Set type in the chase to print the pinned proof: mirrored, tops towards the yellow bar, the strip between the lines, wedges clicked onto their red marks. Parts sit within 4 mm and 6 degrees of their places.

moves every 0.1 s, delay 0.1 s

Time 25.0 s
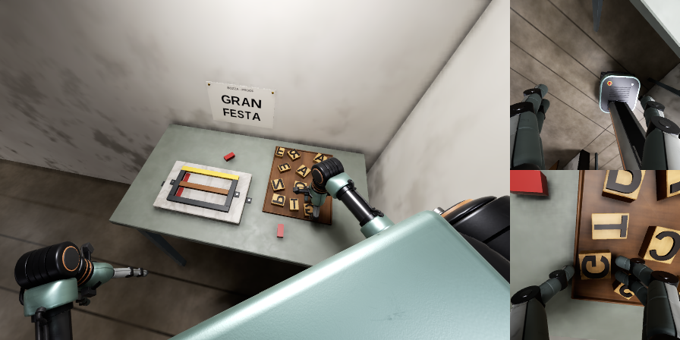C554 R554691344500600500501500600058t500462646i512537646m488537646e586621272 L406667273500600500591500541126t500575645i512426647m488426647e432627200

R500508499
R500505498
R501502499
R501500499
hold
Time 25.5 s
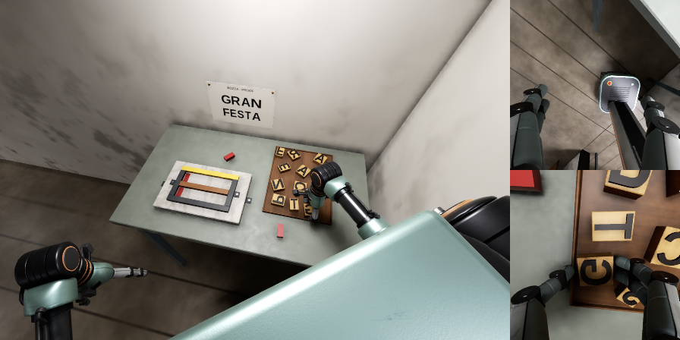C554 R554694344500600500501500600058t500462646i512537646m488537646e585622272 L406667273500600500591500541126t500575645i512426647m488426647e432627200

hold
Rt500505500i500495501m500495501
hold
Rt500505500i500495500m500495500
Rt500502500i500499500m500499500
Rt500505499i500496499m500496499
Rt500510498i500493499m500493499
Rt500514497i500489498m500489498
hold
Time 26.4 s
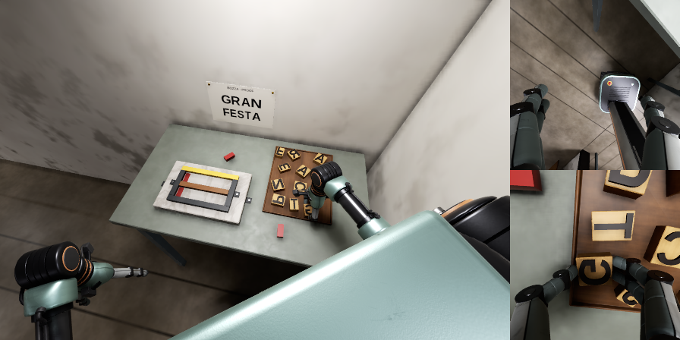C554 R554694344500600500501500600047t500468645i512531647m488531647e585622272 L406667273500600500591500541126t500575645i512426647m488426647e432627200

R500496499t500514497i500489498m500489498
R500491499
R500484499
R499476499500501500500
R494472501500503500500
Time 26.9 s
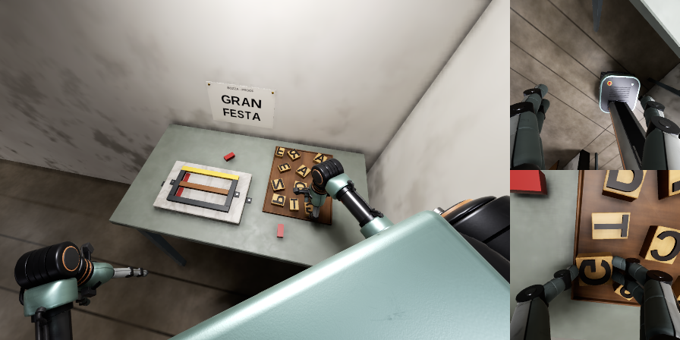C554 R554688344500600501502499600045t500469645i512531647m488531647e588620272 L406667273500600500591500541126t500575645i512426647m488426647e432627200

R487471505500506500500
R477476509499512500500
R467483514499517500500
R459490517496521501500
R455495519492523502500
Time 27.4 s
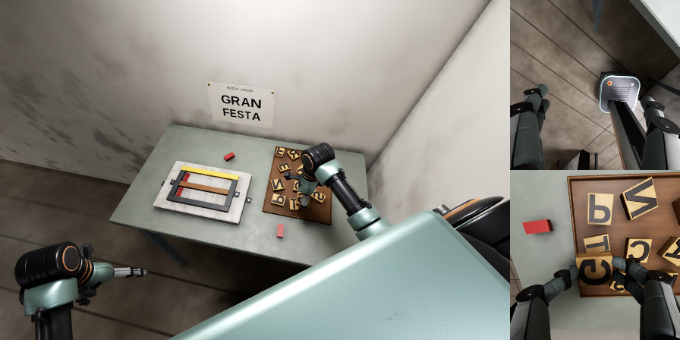C554 R540678350499600498526502597045t500469645i512531647m488531647e574624279 L406667273500600500591500541126t500575645i512426647m488426647e432627200

R459499517491521503500
R467501514493517503500
R479502509496512502500
R489502504499507501500
R495501500
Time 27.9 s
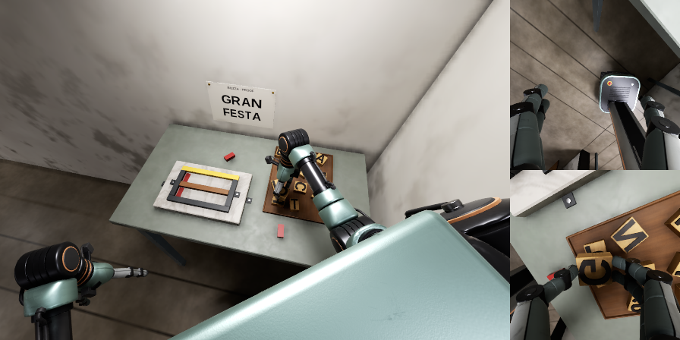C554 R525678356493599488551514585045t500469645i512531647m488531647e559623289 L406667272500600500591500541126t500575645i512426647m488426647e432627200

R499500499
hold
hold
hold
hold
B502500504
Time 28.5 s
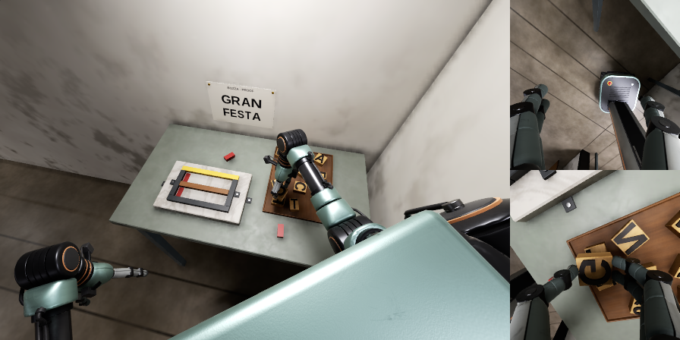C554 R524679356493599488551513585045t500469645i512531647m488531647e558623289 L406667273500600500591500541126t500575645i512426647m488426647e432627200

B506499516
B513499534
B519499550
B524499561
B526499566
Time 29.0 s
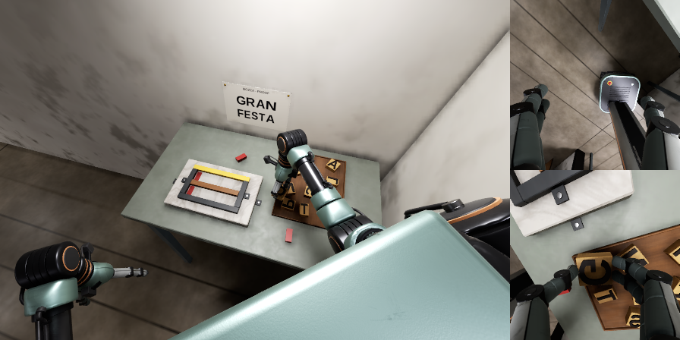C554 R524679357493599489551513585045t500469645i512531647m488531647e555623293 L406666273500600500591500541126t500575645i512426647m488426647e431627200

B527499566
B524499560
B518499548
B512500533
B505500515
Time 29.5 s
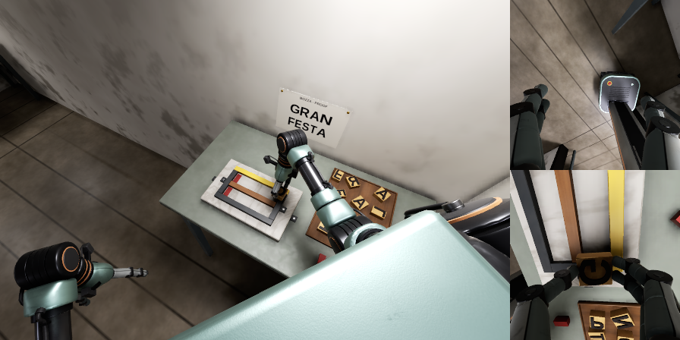C555 R525679356493599488551514585045t500469645i512531647m488531647e558623289 L406667272500600500591500541126t500575645i512426647m488426647e433627198

hold
hold
hold
hold
hold
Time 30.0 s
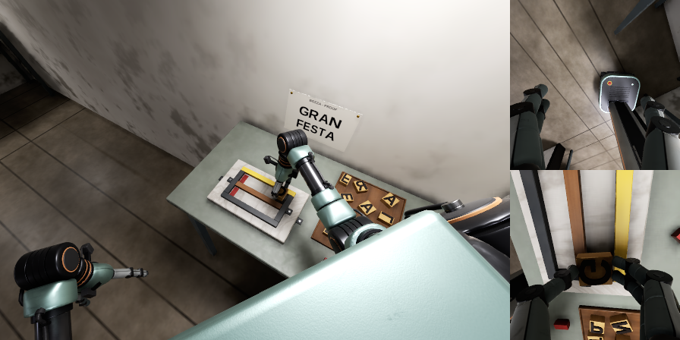C554 R524679356493599489551513585045t500469645i512531647m488531647e558623290 L406666273500600500591500541126t500575645i512426647m488426647e432627200

hold
hold
hold
hold
R501504499
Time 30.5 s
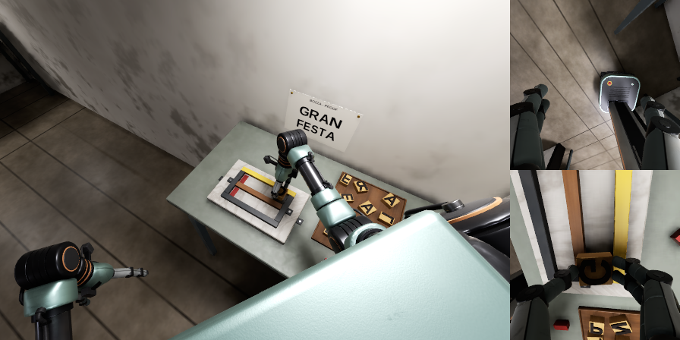C554 R524679356493599488551513585045t500469645i512531647m488531647e558623289 L406667273500600500591500541126t500575645i512426647m488426647e432627200

R500509500
R500511500
R500508500
R501506499
R501504499
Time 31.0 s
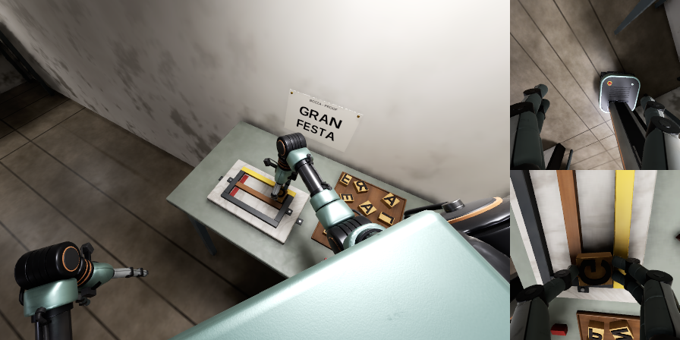C554 R524683356493599488551514585045t500469645i512531647m488531647e558623289 L406667273500600500591500541126t500575645i512426647m488426647e432627200

R502502501
R503500503
R503501501503500498500
R501502498507500496500
R500503496508500495500
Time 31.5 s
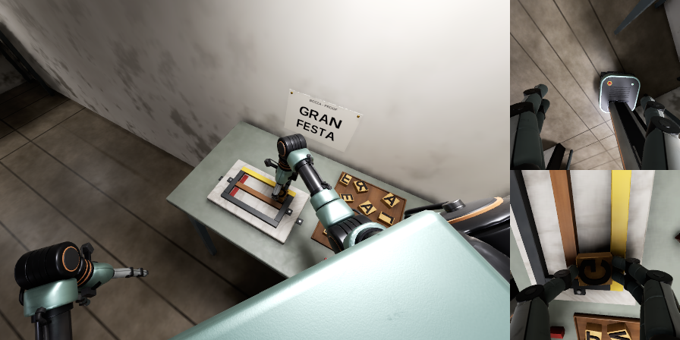C554 R525685357494599490551512585045t500468645i512530647m488530647e558623289 L406667273500600500591500541126t500575645i512426647m488426647e432627200

R500503495508500495500
R501503496
R502501497
hold
hold
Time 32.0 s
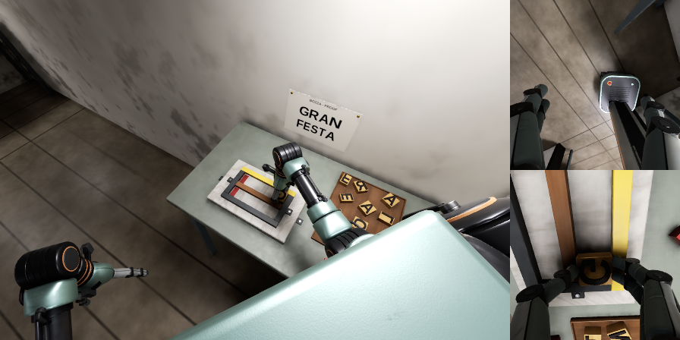C554 R526686356500600500552500586045t500468645i512530647m488530647e556626283 L406667273500600500591500541126t500575645i512426647m488426647e432627200

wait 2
Rt500510497i500492498m500492498
Rt500503500i500497500m500497500
Rt500499500i500501500m500501500
Rt500498500i500502500m500502500
Rt500497500i500503500m500503500
Rt500496500i500504500m500504500
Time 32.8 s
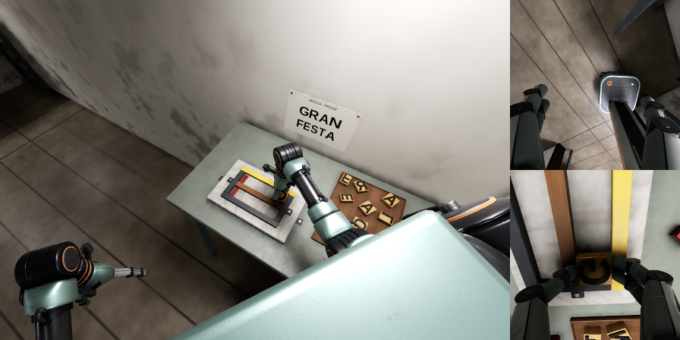C554 R526687356500600500552500586049t500466646i512532647m488532647e556625283 L406667273500600500591500541126t500575645i512426647m488426647e432627200

Ri500504500m500504500
hold
Ri500502500m500502500
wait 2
R501494499
R501489499
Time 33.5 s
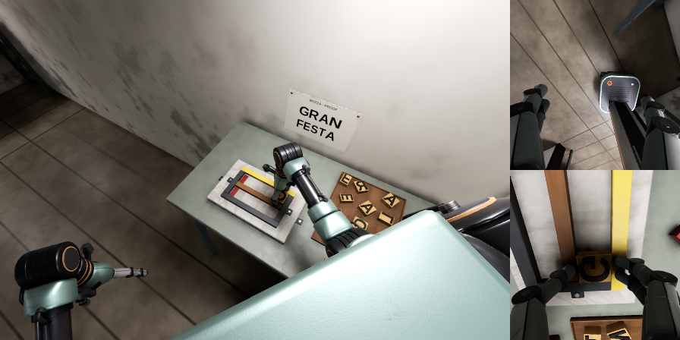C554 R526686356500600500552500586057t500462646i512536647m488537647e557625283 L406667273500600500591500541126t500575645i512426647m488426647e432627200

R502483499
R504481499
R511483501500498500500
R520487502500495500500
R533493505500492500500
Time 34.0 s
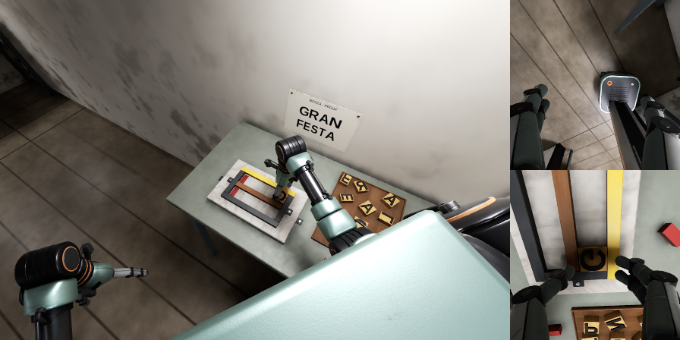C554 R529678357500600500550500587057t500462646i512537647m488537647e562625284 L406667273500600500591500541126t500575645i512426647m488426647e432627200

R545497507500489500500
R554499508500487500500
R560500509500486500500
R564500510500485500500
R563499509500485501500
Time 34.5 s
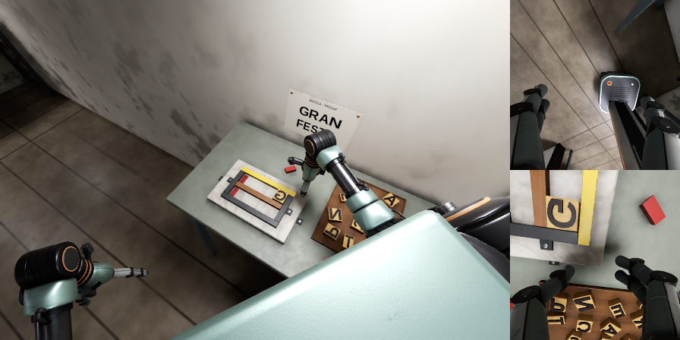C554 R555677361501600500529500596057t500462646i512537647m488537647e587616288 L406667273500600500591500541126t500575645i512426647m488426647e432627200

R562499509500485500500
R562499509501486500500
R562499509501486500500
R562500509500485500500
R556505509500486500500
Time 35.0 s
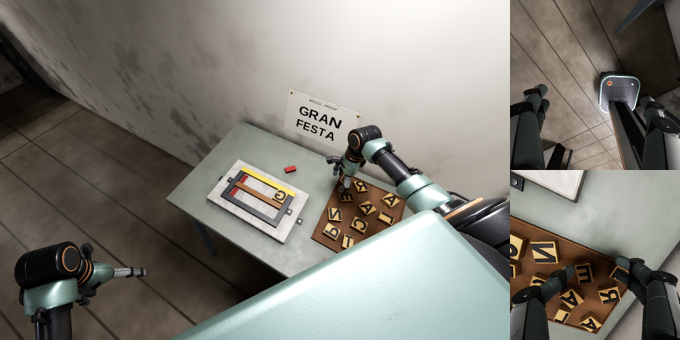C554 R589677367500600500502500600057t500462646i512537647m488537647e606601291 L406667273500600500591500541126t500575645i512426647m488426647e432627200

R550510508501488500500
R540514505501490499500
R527514503500493499500
R515512501500496499500
R506508500
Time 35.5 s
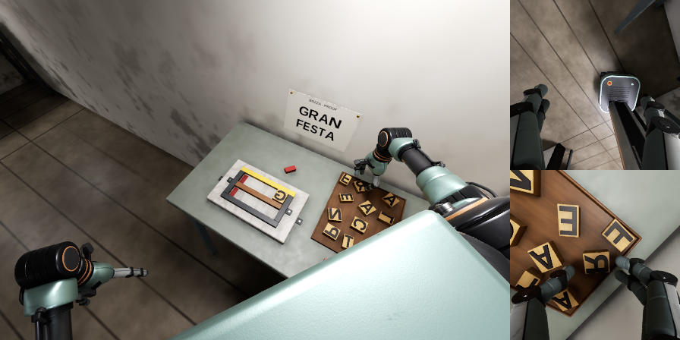C554 R610684371500600500485500599057t500462646i512537647m488537647e604600296 L406667273500600500591500541126t500575645i512426647m488426647e431627200

R502503499501499500500
hold
hold
hold
hold
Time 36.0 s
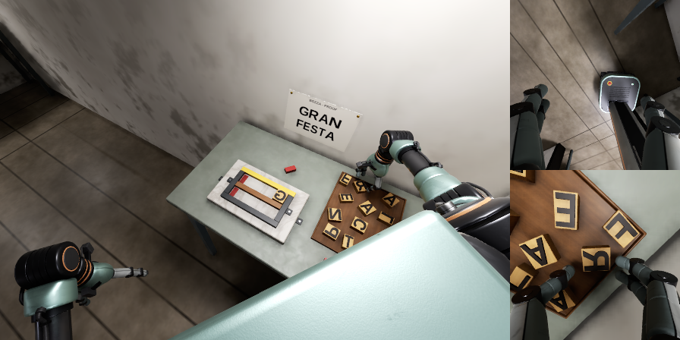C554 R611686371500600501483499599057t500462646i512537647m488537647e603600296 L406667273500600500591500541126t500575645i512426647m488426647e432627200

hold
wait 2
R499504499
R499510500
R498512501
R498511501500500499500
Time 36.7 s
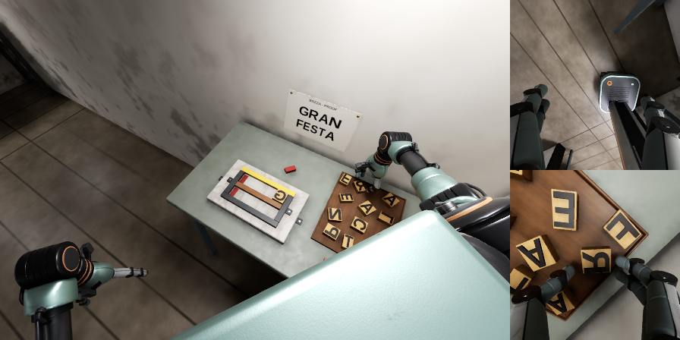C554 R611689371499600500483500599057t500462646i512537647m488537647e600602298 L406667273500600500591500541126t500575645i512426647m488426647e432627200

R498509499
R499507498
R500505499
R500504499
hold
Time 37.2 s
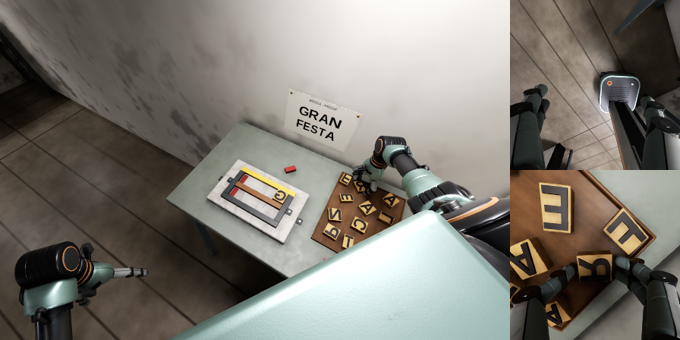C554 R611694372500600500483500599057t500462646i512537647m488537647e597603300 L406667273500600500591500541126t500575645i512426647m488426647e432627200

hold
hold
Rt500505500i500495500m500495500
hold
Rt500505500i500495500m500495500
Rt500502500i500499500m500499500
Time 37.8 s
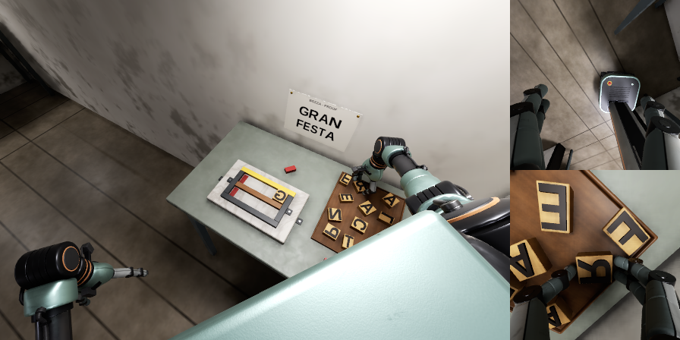C554 R611694372500600500483500599049t500467646i512532647m488533647e597603300 L406667273500600500591500541126t500575645i512426647m488426647e432627200

Rt500506499i500496499m500496499
Rt500510497i500492498m500492498
Rt500514497i500489498m500489498
Rt500513497
R500496499t500513497i500489498m500489498
R500490499
R499483499
R498476499
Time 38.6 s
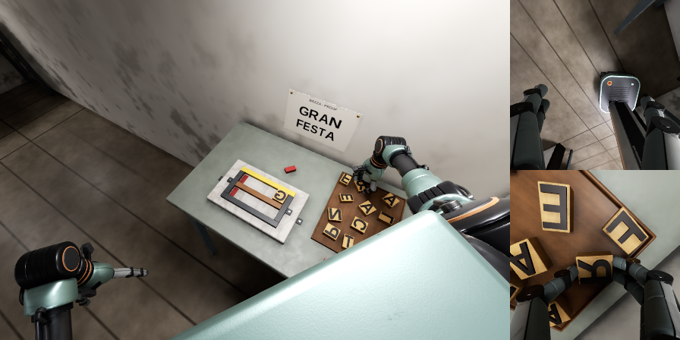C554 R611692372500600500483500599045t500469645i512531646m488531646e599602298 L406667273500600500591500541126t500575645i512426647m488426647e432627200

R494472498500502500500
R486471497500503500500
R473475496500505501500
R460482495500508501500
R446489494500512500500
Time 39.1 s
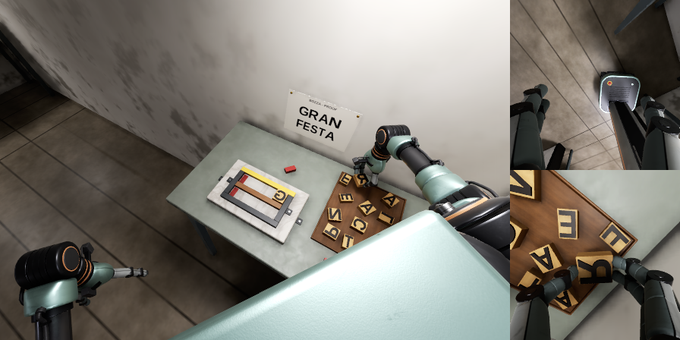C554 R603679371500600500489500599045t500469645i512531646m488531646e606600294 L406667273500600500591500541126t500575645i512426647m488426647e431627200

R436495493500514500500
R430498493499515500500
R429499492498515500500
R426498493497515501500
R427498493496515502500
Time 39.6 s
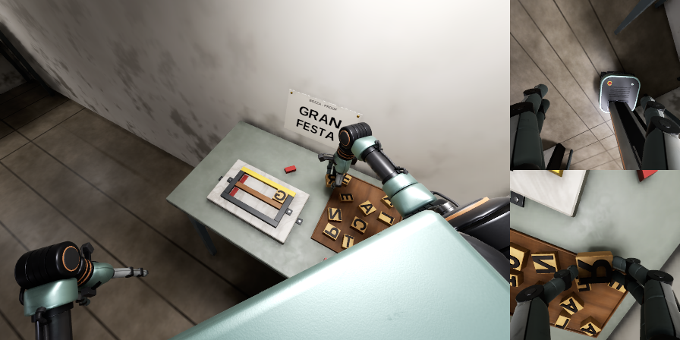C554 R572677368500600499512501599045t500469645i512531646m488531646e593611292 L406667273500600500591500541126t500575645i512426647m488426647e432627200

R429499493495515502500
R427499493494516502500
R433499493494514502500
R437499493496513502500
R447500494497511501500
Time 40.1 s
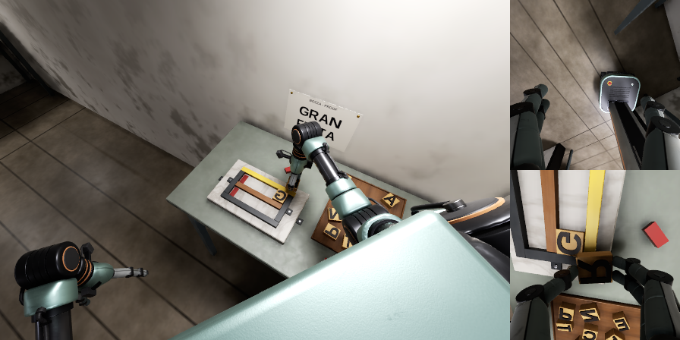C554 R534677364496599490539511591045t500469645i512531646m488531646e564620295 L406667273500600500591500541126t500575645i512426647m488426647e432627200

R462501495499508501500
R476502496500506501500
R488503498
R496502499
hold
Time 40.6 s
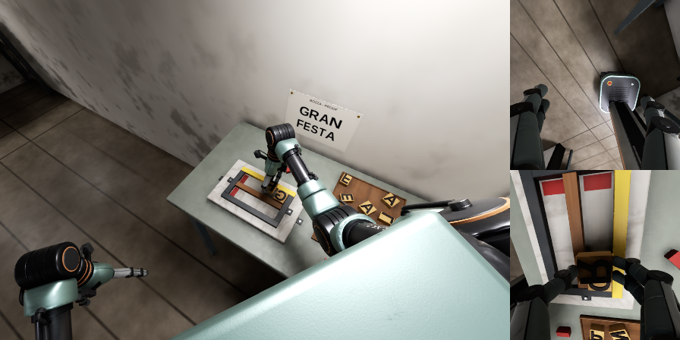C554 R515679362493599488551513585045t500469645i512531646m488531646e549621295 L406667273500600500591500541126t500575645i512426647m488426647e432627200

R500499499
hold
hold
R501504499
R501509499
R501511499
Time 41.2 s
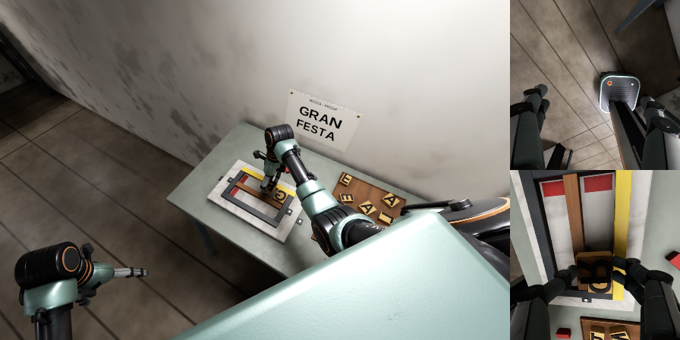C554 R515680362493599488551513585045t500469645i512531646m488531646e549621295 L406667273500600500591500541126t500575645i512426647m488426647e432627200

R501509499
R501506499
R501504499
R502502501
R503500502
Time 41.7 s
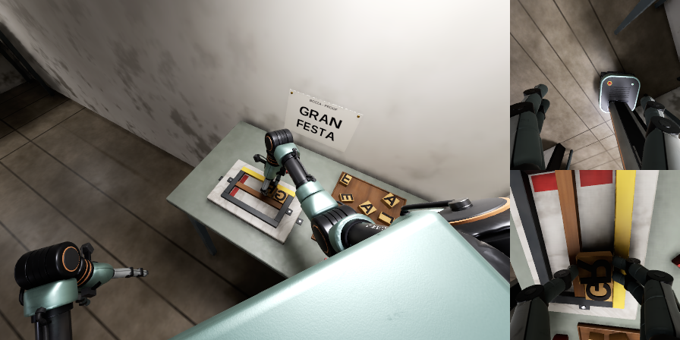C554 R515684362493599488551513585045t500469645i512531646m488531646e549621295 L406667273500600500591500541126t500575645i512426647m488426647e432627200

R503501501503500498500
R501502498506500496500
R500503495508500495500
R500503496508500495500
R501502496505500497500
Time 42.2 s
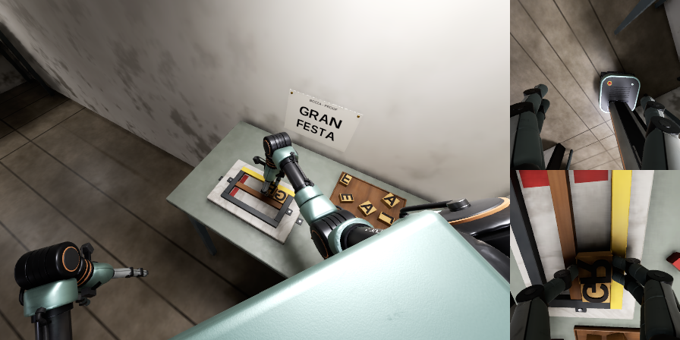C554 R516686362498600497551503586045t500469645i512531646m488531646e547623289 L406667273500600500591500541126t500575645i512426647m488426647e432627200

R502501497
hold
hold
hold
R501498499
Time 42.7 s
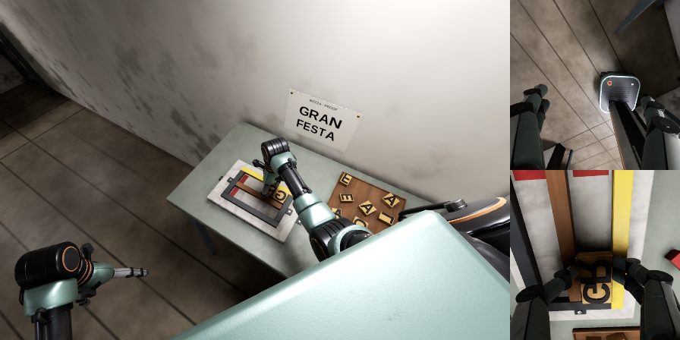C554 R516687361500600500552500586045t500469645i512531646m488531646e547623288 L406667273500600500591500541126t500575645i512426647m488426647e432627200

Rt500510498i500492499m500492499
Rt500503500i500497500m500497500
Rt500499500i500501500m500501500
Rt500498500i500502500m500502500
Rt500497500i500503500m500503500
Rt500496500i500504500m500504500
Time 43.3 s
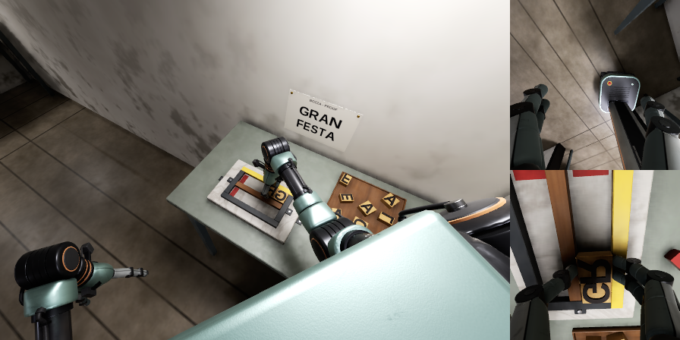C554 R517686361500600500551500586049t500467646i512532647m488532647e548623288 L406667273500600500591500541126t500575645i512426647m488426647e432627200

Rt500496500
Rm500503500
hold
Ri500501500
hold
R500494499
